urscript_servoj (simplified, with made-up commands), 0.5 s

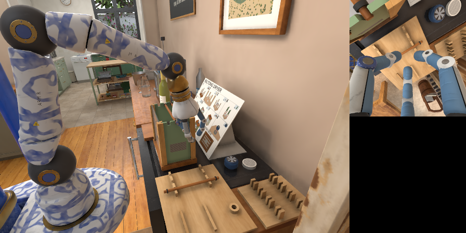R joints -5 5 0 111 -1 51 65, 488 36 202, 23 1 -97, 50 -86 11, 26, tips 0 -21 146, 18 10 147, -18 11 146. Torso joints 536. Base. Camera 303 -471 539, 21 87 -44, 96 -27 -6
servoj([-0.0933, 0.0852, -0.0029, 1.9333, -0.0121, 0.8922, 1.1341])
rq_move(208)
set_thumb([0.000, -0.021, 0.146])
set_index([0.018, 0.010, 0.147])
set_middle([-0.018, 0.011, 0.146])
set_torso([0.536])
set_base([0.000, 0.000, 0.0000])

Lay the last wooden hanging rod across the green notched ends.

servoj([-0.0586, 0.0996, -0.0639, 2.1641, 0.0058, 0.5575, 1.3987])
rq_move(207)
set_thumb([0.000, -0.020, 0.147])
set_index([0.018, 0.011, 0.147])
set_middle([-0.019, 0.011, 0.146])
set_base([0.000, 0.000, -0.0001])
